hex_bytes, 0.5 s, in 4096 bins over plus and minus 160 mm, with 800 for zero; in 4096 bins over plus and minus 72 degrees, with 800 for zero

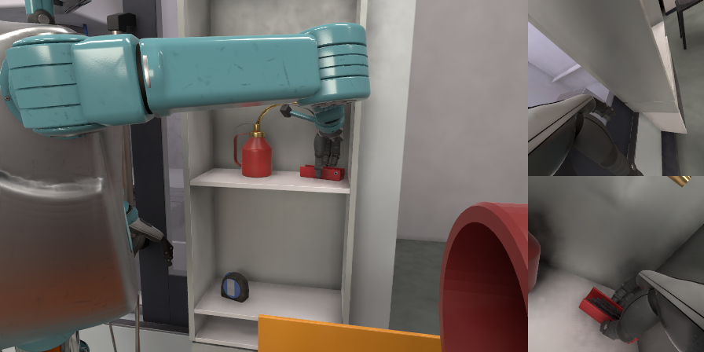R 147 159 873, -10 98 16, 52 -9 85, 29, tips 15 23 124, 21 66 125, 4 67 125. L -320 443 936, -8 99 -6, -83 -10 -55, 96, tips 15 12 123, 21 -106 124, 4 -106 125. Camera 514, 0 20 98, 100 -1 0

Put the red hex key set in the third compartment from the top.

80C8057B8800800800DD581A8737B18007A17CA7FC7B97DE800800800800800800000800800800800800800800800800
